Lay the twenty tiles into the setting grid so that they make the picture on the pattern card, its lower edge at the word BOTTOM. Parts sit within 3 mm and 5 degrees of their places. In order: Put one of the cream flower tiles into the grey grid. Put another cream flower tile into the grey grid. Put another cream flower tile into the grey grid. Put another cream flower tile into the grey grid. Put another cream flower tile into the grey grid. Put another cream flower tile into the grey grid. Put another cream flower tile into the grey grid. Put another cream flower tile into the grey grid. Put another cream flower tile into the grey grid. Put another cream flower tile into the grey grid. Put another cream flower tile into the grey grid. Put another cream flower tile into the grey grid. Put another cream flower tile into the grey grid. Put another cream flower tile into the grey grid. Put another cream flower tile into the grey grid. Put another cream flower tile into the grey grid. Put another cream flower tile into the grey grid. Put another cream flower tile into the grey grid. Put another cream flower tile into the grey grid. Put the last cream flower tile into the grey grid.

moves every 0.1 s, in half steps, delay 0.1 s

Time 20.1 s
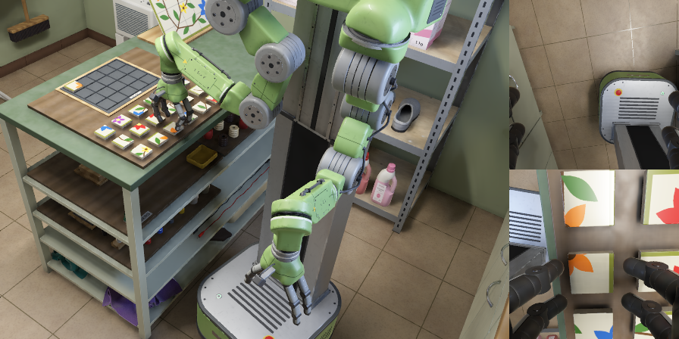C541 R456746579500600500416500554051t518466647i518534647m482533647r482466647e521704545 L533748423500600500428500569126t518574647i518426647m482426647r482574647e570708487

R501518497
R500526500
R501522502
R501514502t500503500i500497500m500497500r500503500
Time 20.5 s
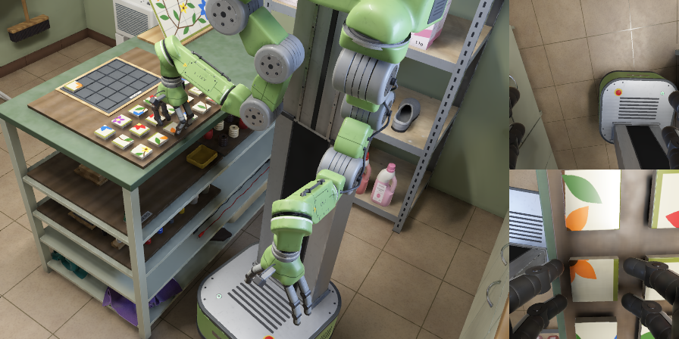C541 R456750579501600500416500554051t518466647i518534647m482533647r482466647e522706545 L534748423500600500428500569126t518574647i518426647m482426647r482574647e570708487

Rt500505500i500495500m500495500r500505500
R500502500t500505500r500505500
Rt500505500i500495500m500495500r500505500
Rt500503499i500496499m500496499r500504499
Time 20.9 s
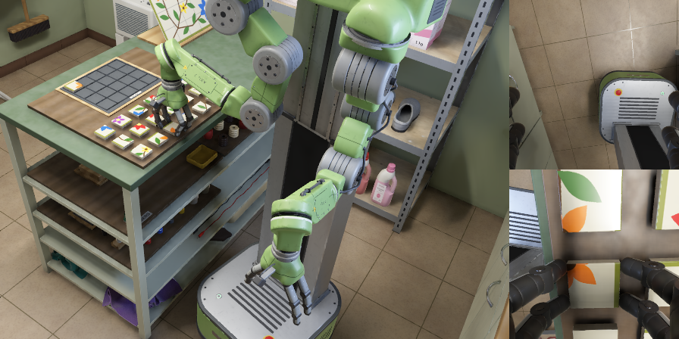C541 R456752579500600500416500554045t518470647i518531647m482530647r482469647e522707545 L534748423500600500428500569126t518574647i518426647m482426647r482574647e570708487

Rt500509498i500486497m500487497r500513497
Rt500515495i500478493m500478493r500521493
R501498502t500517495i500476492m500476492r500524493
R501482502r500523493
R499468503i500477493m500477493
R487464510
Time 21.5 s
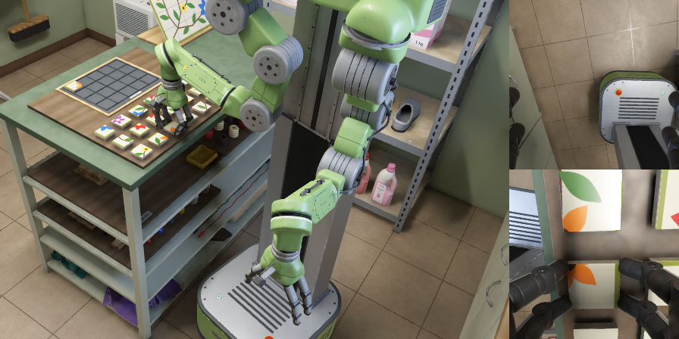C541 R456750579500600500416500554041t518471646i518529646m482529646r482471646e522706545 L534748423500600500428500569126t518574647i518426647m482426647r482574647e570708487

R471470522
R444482543
R421494559
R406500568
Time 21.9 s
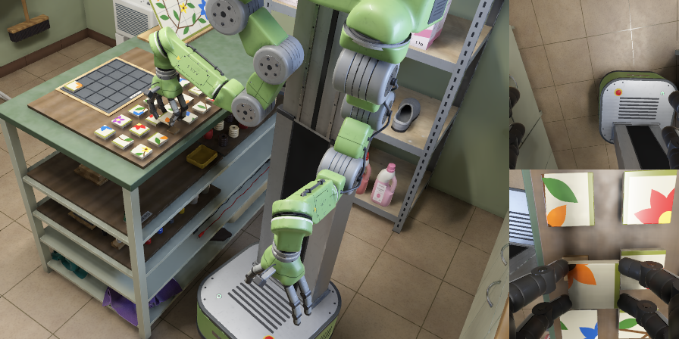C541 R449744584501600500416501554041t518471646i518529646m482529646r482471646e513705549 L534748423500600500428500569126t518574647i518426647m482426647r482574647e570708487

R401500571
R400498574
R401496576
R402496573
